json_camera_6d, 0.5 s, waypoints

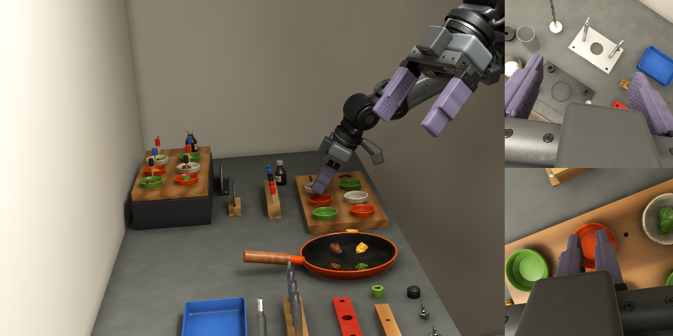R 161 43 1832, -44 83 35, 16 -31 94, 17. L 204 -68 1002, -58 81 -7, -44 -24 86, 94. Base. Camera 673, -7 -95 -30
{"right": {"position": [0.161, 0.043, 1.832], "rotation": [-0.884, -0.467, -0.004, 0.160, -0.309, 0.938], "gripper": 0.017}, "left": {"position": [0.204, -0.068, 1.002], "rotation": [-0.683, -0.534, -0.499, -0.444, -0.240, 0.864], "gripper": 0.094}, "base": [0.000, 0.000, 0.000]}

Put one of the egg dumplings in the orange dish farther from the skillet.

{"right": {"position": [0.175, 0.051, 1.787], "rotation": [-0.921, -0.126, -0.368, -0.327, -0.263, 0.908], "gripper": 0.041}, "left": {"position": [0.205, -0.068, 1.002], "rotation": [-0.683, -0.534, -0.499, -0.444, -0.239, 0.864], "gripper": 0.094}, "base": [0.000, 0.000, 0.000]}
